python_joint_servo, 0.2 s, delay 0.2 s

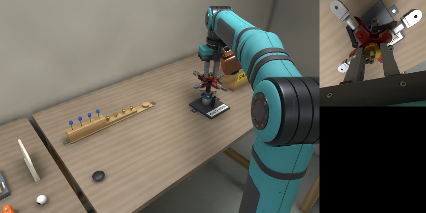R joints 38 2 93 0 85 169, 547 -383 1004, 0 0 -100, -45 -89 0, 27. Camera 0 378 1499, 60 -54 -59, -66 -76 2
arm.servo_j([0.668, 0.036, 1.622, 0.000, 1.483, 2.944])
arm.gripper.move(0.027)

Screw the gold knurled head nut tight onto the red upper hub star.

arm.servo_j([0.667, 0.033, 1.625, -0.003, 1.476, 2.143])
arm.gripper.move(0.042)
